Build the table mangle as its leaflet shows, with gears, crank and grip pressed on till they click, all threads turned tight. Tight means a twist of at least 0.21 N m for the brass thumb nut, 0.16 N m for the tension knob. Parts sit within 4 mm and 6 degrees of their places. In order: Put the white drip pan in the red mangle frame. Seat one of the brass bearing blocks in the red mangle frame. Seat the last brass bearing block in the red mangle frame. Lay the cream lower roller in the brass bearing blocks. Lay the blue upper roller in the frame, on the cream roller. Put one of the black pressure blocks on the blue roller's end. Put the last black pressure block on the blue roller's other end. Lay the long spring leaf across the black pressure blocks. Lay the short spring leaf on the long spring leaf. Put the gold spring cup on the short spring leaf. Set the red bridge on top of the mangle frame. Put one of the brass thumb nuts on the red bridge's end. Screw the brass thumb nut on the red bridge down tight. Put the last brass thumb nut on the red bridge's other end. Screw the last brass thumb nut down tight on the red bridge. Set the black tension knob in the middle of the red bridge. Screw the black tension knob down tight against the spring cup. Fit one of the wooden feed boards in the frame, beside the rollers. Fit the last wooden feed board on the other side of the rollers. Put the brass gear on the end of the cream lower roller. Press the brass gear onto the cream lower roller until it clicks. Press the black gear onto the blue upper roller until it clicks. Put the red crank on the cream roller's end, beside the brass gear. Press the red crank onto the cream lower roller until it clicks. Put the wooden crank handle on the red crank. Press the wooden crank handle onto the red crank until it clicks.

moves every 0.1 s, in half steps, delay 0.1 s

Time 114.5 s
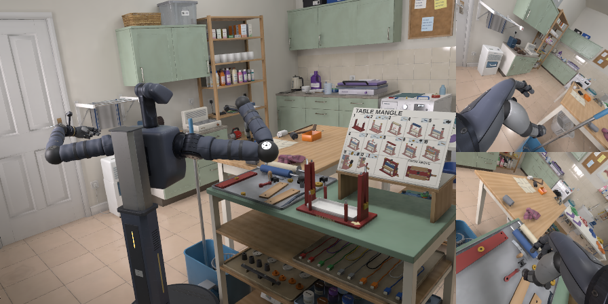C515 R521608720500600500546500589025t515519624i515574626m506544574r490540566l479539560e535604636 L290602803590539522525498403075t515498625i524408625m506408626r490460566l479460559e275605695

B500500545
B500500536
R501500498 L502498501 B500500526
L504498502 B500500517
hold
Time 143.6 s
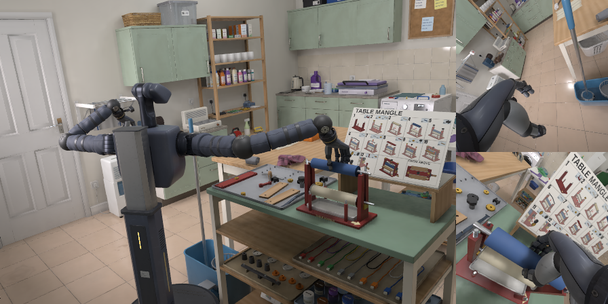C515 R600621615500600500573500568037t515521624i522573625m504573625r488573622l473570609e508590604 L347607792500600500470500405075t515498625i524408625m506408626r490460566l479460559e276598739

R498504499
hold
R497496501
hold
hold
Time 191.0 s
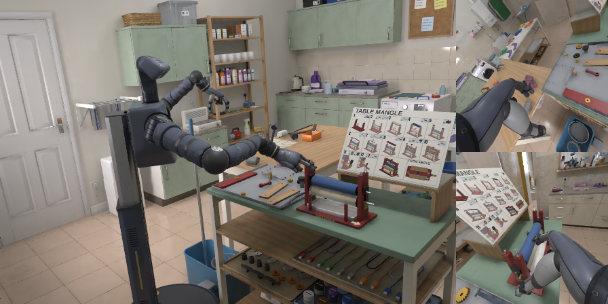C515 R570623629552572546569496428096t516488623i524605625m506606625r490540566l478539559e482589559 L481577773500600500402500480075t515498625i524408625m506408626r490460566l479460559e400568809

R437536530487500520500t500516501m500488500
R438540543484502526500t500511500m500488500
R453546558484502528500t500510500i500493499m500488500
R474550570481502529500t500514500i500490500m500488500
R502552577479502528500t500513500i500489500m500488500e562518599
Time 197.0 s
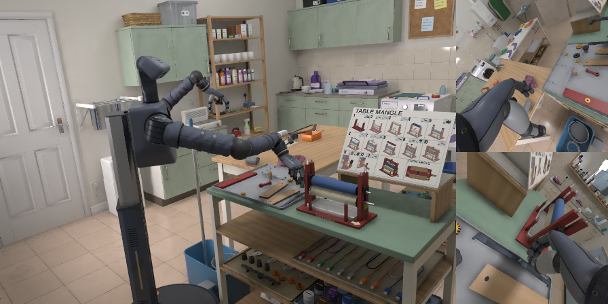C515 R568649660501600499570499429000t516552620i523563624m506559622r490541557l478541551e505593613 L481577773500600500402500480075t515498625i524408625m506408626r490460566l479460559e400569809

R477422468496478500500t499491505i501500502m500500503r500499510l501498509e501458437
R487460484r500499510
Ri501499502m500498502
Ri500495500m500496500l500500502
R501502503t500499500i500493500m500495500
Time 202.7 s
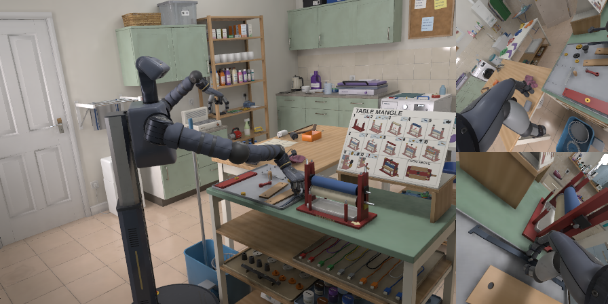C515 R570667660500600500567500425017t515530624i523562625m506563625r490540565l479539559e503599618 L481577773500600500402500480075t515498625i524408625m506408626r490460566l479460559e400569809

Rt500503500i500496500m500495500
Rt500500499m500495500
Ri500497501m500499500
Ri500496500m500501499
Ri500495500
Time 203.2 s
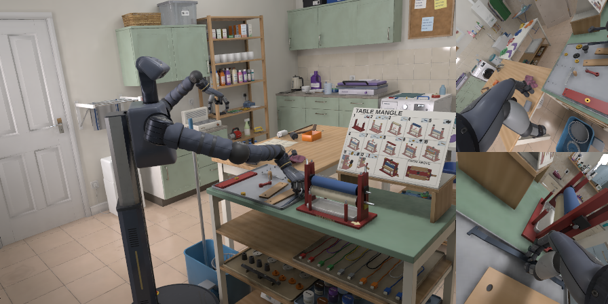C515 R571667659501600500566499425010t515532624i523558625m506558626r490540566l479539560e503599618 L481577773500600500402500480075t515498625i524408625m506408626r490460566l479460559e400569809

Ri500498499m500499499
Rt501507499i499496499m500496499r500500499l500500499
Rt502514496i499494497m500493497r500500497l500500497
Rt502517495i498491497m499492497l501500497
Rr500500497
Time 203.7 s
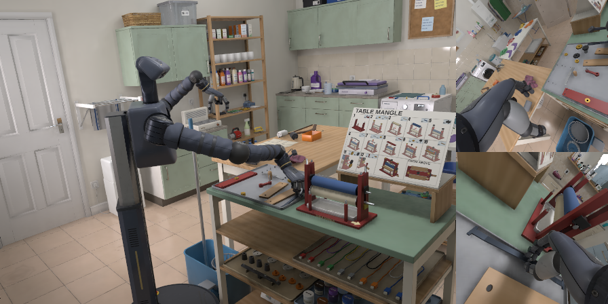C515 R571667659501600500566499425007t515534624i524556625m507557624r490540564l479539558e503599618 L481577773500600500402500480075t515498625i524408625m506408626r490460566l479460559e400569809

Rm499492497r500500497l501501497
hold
Rr500500497l500500498
Rr500500497l500500498
hold
R497504503
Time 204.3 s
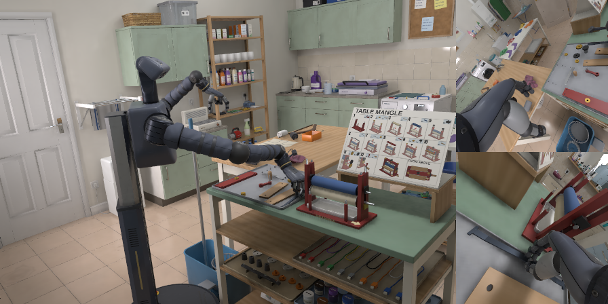C515 R571667659501600500567499425007t515535624i523556626m506557625r490540559l479539554e503599618 L481577773500600500402500480075t515498625i524408625m506408626r490460566l479460559e400569809

R496498505r500501498l500501499
R496490505
R496484505
R495478507t501512496i499492497r499501499l500501499
R496476505t501511496m500492496
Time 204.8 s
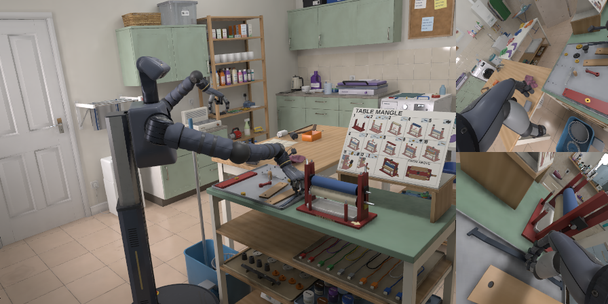C515 R570665660500600500567500426000t515539623i522552624m506555624r491541557l479541552e503599617 L481577773500600500402500480075t515498625i524408625m506408626r490460566l479460559e400569809

R497482503
R499492502i499494498m500491496r500502499
Rt502510496m500495498
Ri499496499
Ri499495498
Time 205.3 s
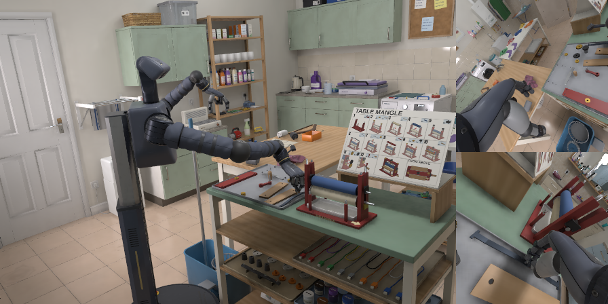C515 R569661661500600500567500425000t516545621i523551624m506549622r490543556l478541551e504597617 L481577773500600500402500480075t515498625i524408625m506408626r490460566l479460559e400569809

Rt499495504i501499501m500501503r500497510l501498509
Rm500501503
Rt499498502
Rt499492501i500508500m500510501l500500502
R496506500t499489500i501511500m500514500
R493508501i500512500
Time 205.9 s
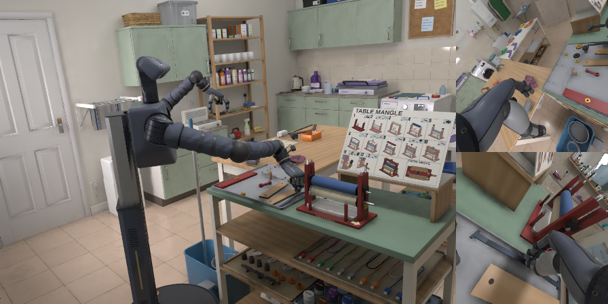C515 R569661661500600500567500425000t515540624i524552626m506552625r490540566l479539560e504597617 L481577773500600500402500480075t515498625i524408625m506408626r490460566l479460559e400569809

R496506500t500494500
R500504500i499503500
R500512500
R500518500
R500518500
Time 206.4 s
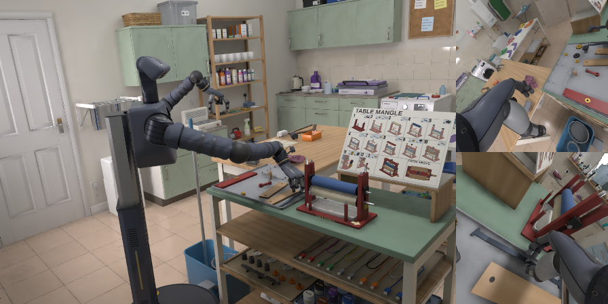C515 R568664661500600500567500425019t515530624i524564626m506564625r490540566l479539560e503599617 L481577773500600500402500480075t515498625i524408625m506408626r490460566l479460559e400569809

R500514500501500498500
R500512500
R501510498
hold
hold
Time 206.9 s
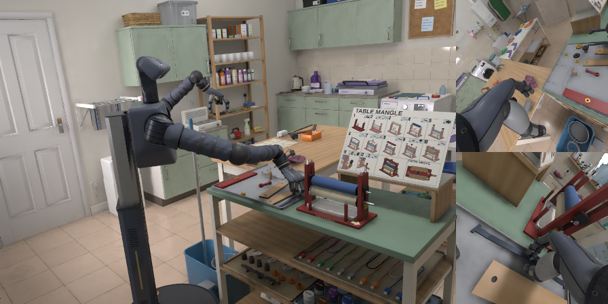C515 R569667661500600500567500425019t515530624i524564626m506564625r490540566l479539560e503601618 L481577773500600500402500480075t515498625i524408625m506408626r490460566l479460559e400569809

Rt500505500i500494500m500495500
hold
Rt500505500i500494500m500495500
Rt500505500i500499500m500495500
Rt500501499i500498499m500499499
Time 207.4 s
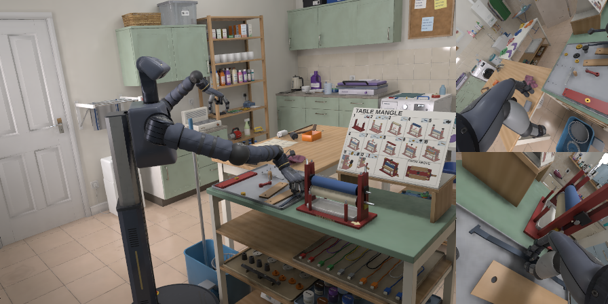C515 R569668661500600500567500425010t515534625i524559626m506559626r490540566l479539560e503601618 L481577773500600500402500480075t515498625i524408625m506408626r490460566l479460559e400569809

Rt501508497i499495498m500497498r500500499l500500499
Rt501514495i498491497m499494497r500500497l500500497
Rt502517494i498491497m499493497l501500497
Rr500500497
Rm500493497r500500497l501501497
hold
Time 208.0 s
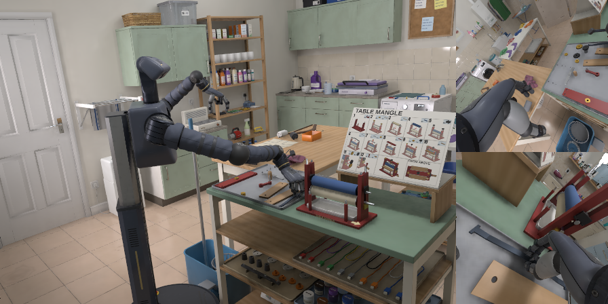C515 R569668661500600500567500425007t515536624i524558625m506558625r490540563l479539557e503601618 L481577773500600500402500480075t515498625i524408625m506408626r490460566l479460559e400569809

Rr500500497l500500498
Rr500501497l500500498
hold
Rr500501498l500501498
hold
R499498502
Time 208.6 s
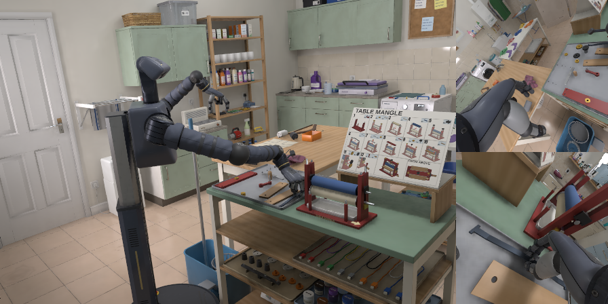C515 R569668661500600500567500425007t515536624i524558625m506558625r490541558l479541553e503601618 L481577773500600500402500480075t515498625i524408625m506408626r490460566l479460559e400569809

Rr500501499l500501499
hold
hold
R498484499r499501499l500500499
R498468499
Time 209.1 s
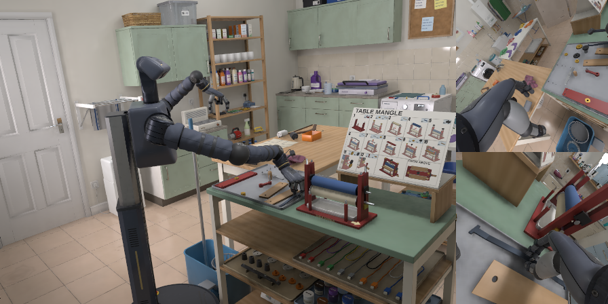C515 R568667662500600500567500425007t515536624i524558625m506558625r490542557l478542551e503601618 L481577773500600500402500480075t515498625i524408625m506408626r490460566l479460559e400569809

R501446498
R499430497500498500500
R490414489497490501500e512460462
R482406477496480500500e511450439
R477402466494472499500
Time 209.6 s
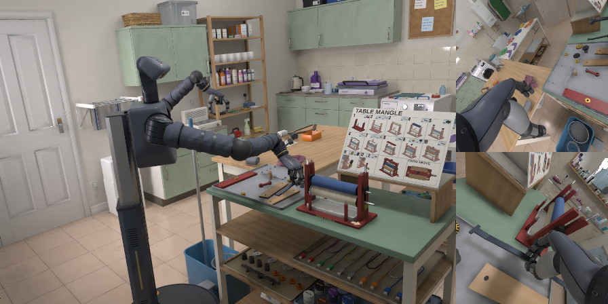C515 R567650660501600499570499429007t515536624i524558625m506558625r490543556l478542551e505594612 L481577773500600500402500480075t515498625i524408625m506408626r490460566l479460559e400569809

R478402460494468499500
R480406450496468500500
R485410439497472501500
R485418428501476503500e475454411
R482426420503480503500
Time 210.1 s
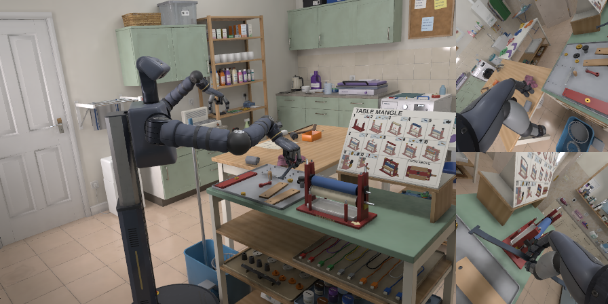C515 R562625647502600496587496451007t515536624i524558625m506558625r490543556l478542551e504582591 L481577773500600500402500480075t515498625i524408625m506408626r490460566l479460559e400569809

R478434414503484503500
R476438414504486502500
R477442412504486502500
R478444414503488503500
R479452423501492503500
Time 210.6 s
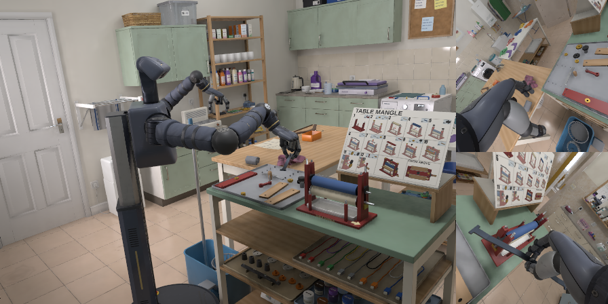C515 R557608624501600499593499464007t515536624i524558625m506558625r490543556l478542551e492574567 L481577773500600500402500480075t515498625i524408625m506408626r490460566l479460559e400569809

R479460437502494501500
R484466445e461482459
R487470453500498500500
R492482473
R497494492
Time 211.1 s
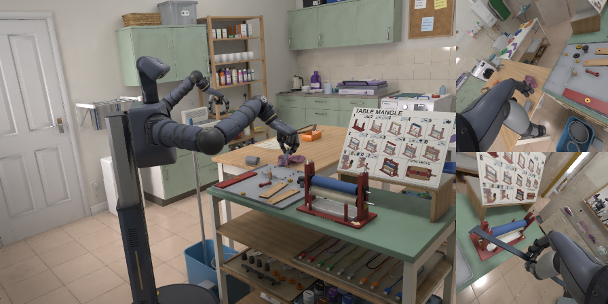C515 R552598608501600500595500468007t515536624i524558625m506558625r490543556l478542551e480570554 L481577773500600500402500480075t515498625i524408625m506408626r490460566l479460559e400569809

R500500500499500502500
hold
R499498502
B500500495
B500500487
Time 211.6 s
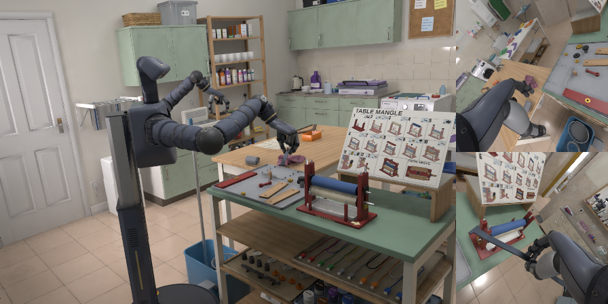C515 R552598608500600500595500468007t515536624i524558625m506558625r490543556l478542551e480569554 L481577773500600500402500480075t515498625i524408625m506408626r490460566l479460559e400569809

B500500476
R500500496t501515495 B500500467
L502500496 B500500458
B500500450
B500500443
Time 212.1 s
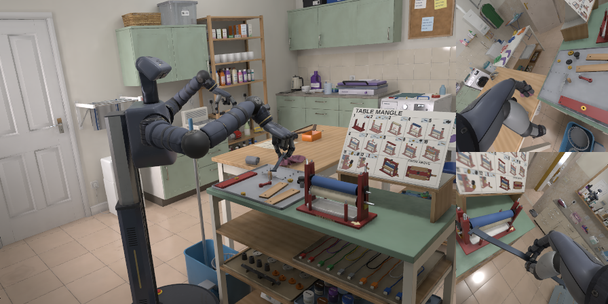C515 R544598590500600500590500457007t514536624i524558625m506558625r490543556l478542551e468569546 L493577763500600500400500492075t515498625i524408625m506408626r490460566l479460559e414569809

R498500499 B500500437
L501498498 B500500431
R499498497 B500500426
R499498497 B500500422
B500500420
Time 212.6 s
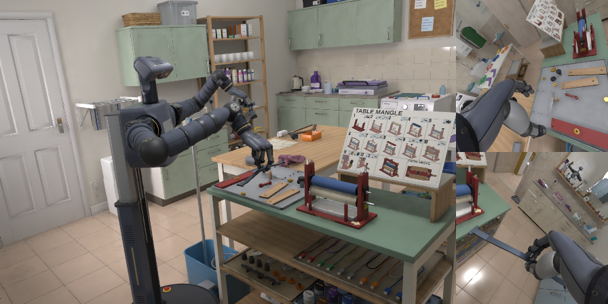C515 R519598555499600500577500436007t514536624i524558625m506558625r490543556l478542551e436569533 L514577735500600500401500517075t515498625i524408625m506408626r490460566l479460559e448569800

B500500419
R497498501 B500500418
B500500419
B500500422
B500500426
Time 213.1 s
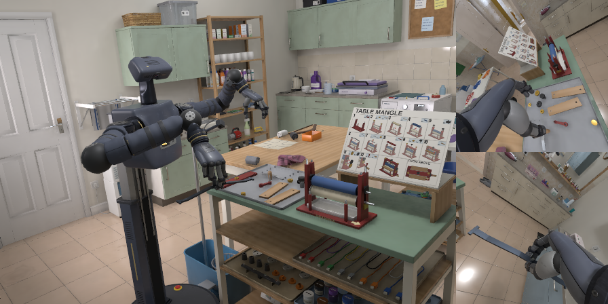C515 R480598524500600500554500416007t514536624i524558625m506558625r490543556l478542551e393569527 L529577697500600500411500546075t515498625i524408625m506408626r490460566l479460559e486569779

B500500429
B500500435
R501498503 B500500442
B500500449
B500500457
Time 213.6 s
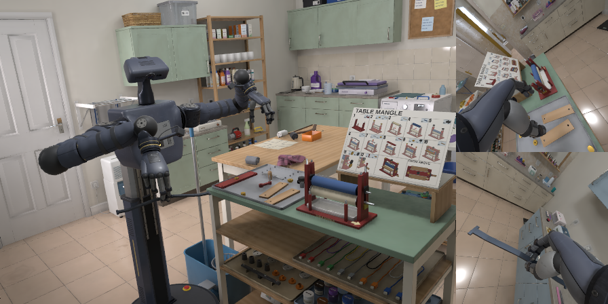C515 R442598508500600500532500405007t514536624i524558625m506558625r490543556l478542551e358569533 L532577664500600501425500566075t515498625i524408625m506408626r490460566l479460559e511569753

L500500504 B500500466
R502498501 B500500475
B500500484
R504498502 L501500503 B501500493
B509500499
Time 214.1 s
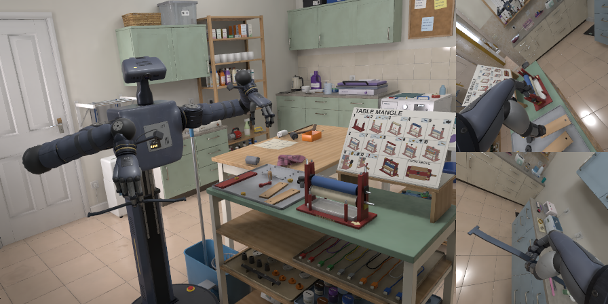C515 R426598505500600500522500402007t514536624i524558625m506558625r490543556l478542551e342569539 L530577651500600500432500573075t515498625i524408625m506408626r490460566l479460559e520569739

B523500501
B538500500
L509506489 B549500500
B555500500
B554500500
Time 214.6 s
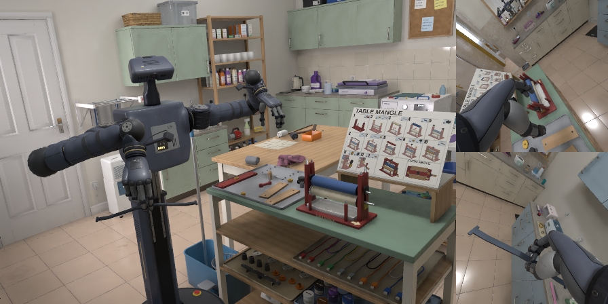C515 R438598492500600500522500402007t514536624i524557625m506558625r490543556l478542551e352569528 L543577638500600500432500573075t515498625i524408625m506408626r490460566l479460559e530569728

B548500500
R494494508 B536500500
B521500499
B507500501
B500500506
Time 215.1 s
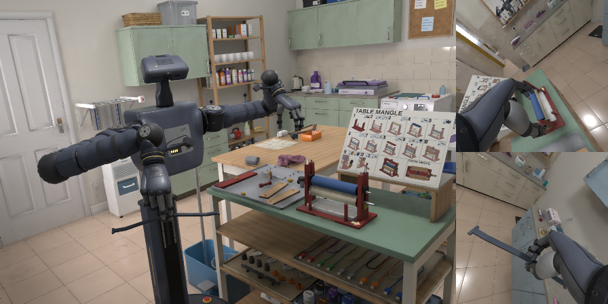C515 R452599477499600501522501402007t514536624i524557625m506558625r490543556l478542551e367569512 L557578623500600501432499574075t515498625i524408625m506408626r490460566l479460559e545569712

B499500512
Rt502515495m499492496 B500500519
B500500527
R507502499 L505502498 B500500534
R504498502 L501500503 B500500540
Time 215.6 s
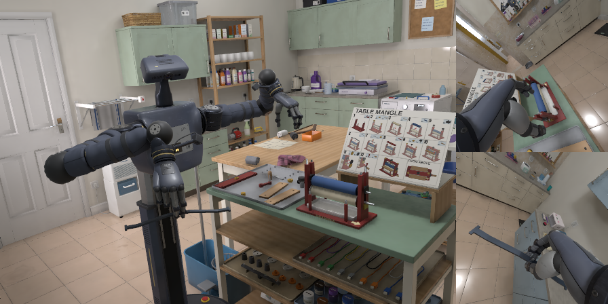C515 R462598480500600500528500404007t514536624i524558625m506558625r490543556l478542551e374569509 L557577633500600500427500569075t515498625i524408625m506408626r490460566l479460559e541569718

B500500545
L498500506 B500500551
B500500556
R502500501 B500500562
B500500566
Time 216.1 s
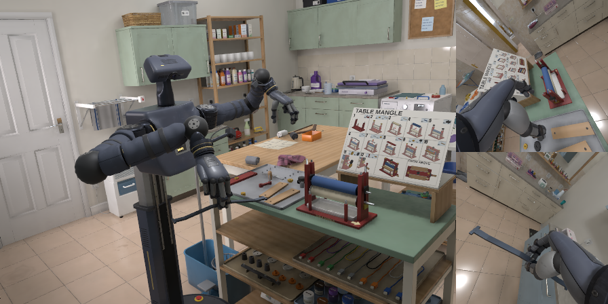C515 R491598490500600500546500411007t514536624i524558625m505558625r490543556l478542551e399569502 L556577658500600500416500554075t515498625i524408625m506408626r490460566l479460559e525569738

R501498503 B500500570
L498498504 B500500574
B500500577
B500500580
B500500582
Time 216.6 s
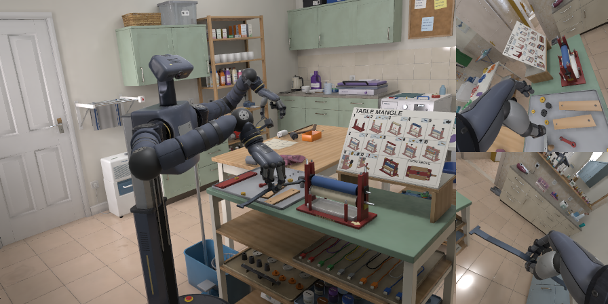C515 R530598515500600500568500427007t514536624i524558625m505558625r490543556l478542551e437569501 L546577694500600500404500529075t515498625i524408625m506408626r490460566l479460559e495569762

B500500584
R499498502 B500500585
L497500501 B500500585
B500500585
B500500584
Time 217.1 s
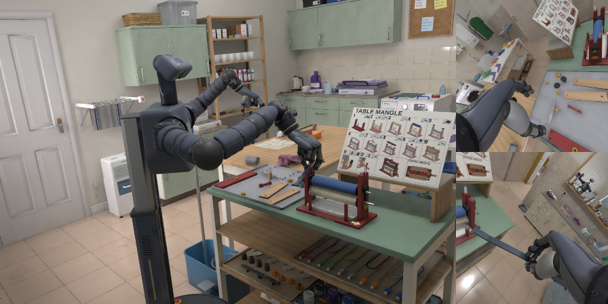C515 R564598555499600500588500452007t514536624i524558625m505558625r490543556l478542551e480569513 L523577730500600500400500498075t515498625i524408625m506408626r490460566l479460559e454569779

B500500583
B500500582
B500500579
B500500576
B500500572
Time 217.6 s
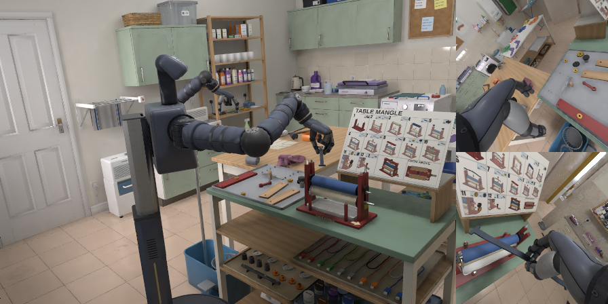C515 R584598602500600500598500481007t514536624i524558625m505558625r490543556l478542551e517569536 L492577756500600500405500468075t515498625i524408625m506408626r490460566l479460559e410569782

B500500569
B500500564
R499498497 B500500559
B500500553
L501500498 B500500548
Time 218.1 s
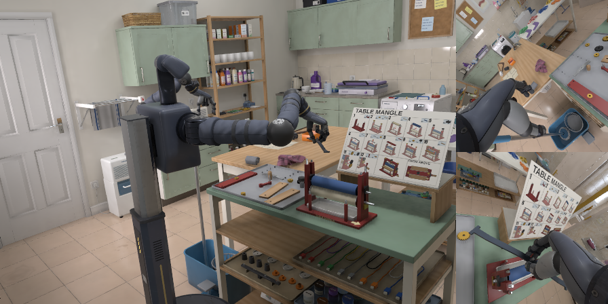C515 R589598642500600500600500505007t515536624i524558625m505558625r490543556l478542551e540569563 L462577770500600500416500446075t515498625i524408625m506408626r490460566l479460559e376569774

B500500542
R501500498 B500500536
B500500530
L503498499 B500500523
R499498497 B500500516
